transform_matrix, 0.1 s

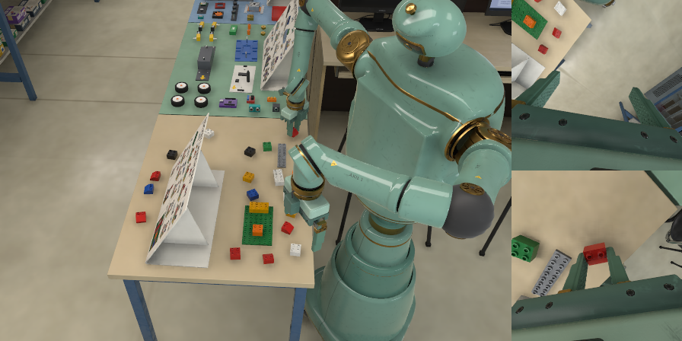R 78 -498 39, 0 -1 -100, -94 -33 1, 31. L 451 149 375, 0 0 -100, 0 100 0, 110. Base. Camera 851 701 1213, -32 -64 -70, -89 45 0
right matrix: 0.334 -0.943 -0.004 0.078 -0.943 -0.334 -0.007 -0.498 0.005 0.006 -1.000 0.039; gripper: 0.031
left matrix: -1.000 -0.001 0.005 0.451 -0.001 1.000 0.004 0.149 -0.005 0.004 -1.000 0.375; gripper: 0.110
base: 0.000 0.000 0.000

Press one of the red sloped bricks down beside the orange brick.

right matrix: 0.565 -0.825 -0.001 0.114 -0.825 -0.565 -0.007 -0.463 0.005 0.005 -1.000 0.048; gripper: 0.020
left matrix: -1.000 -0.001 0.004 0.451 -0.001 1.000 0.003 0.149 -0.004 0.003 -1.000 0.375
